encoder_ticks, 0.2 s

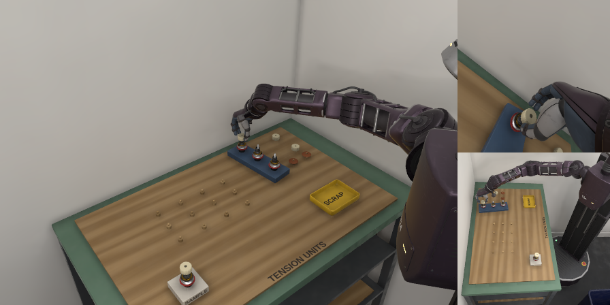R joints 43 63 -40 64 45 -58 44, 526 -553 90, 0 0 -100, 72 -69 1, 33, tips 13 17 104, 20 62 105, 6 62 105, -8 34 55, -18 33 50. Torso joints 728. Base. Camera 292 563 837, 20 -79 -58, -97 -23 -2
2541,2769,1590,2773,2561,1389,2547,33,13,17,104,20,62,105,6,62,105,-8,34,55,-18,33,50,728,0,0,2048

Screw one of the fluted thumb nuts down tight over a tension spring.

2528,2786,1598,2764,2648,1444,2403,36,12,15,104,20,63,105,6,63,105,-8,34,55,-18,33,50,728,0,0,2048
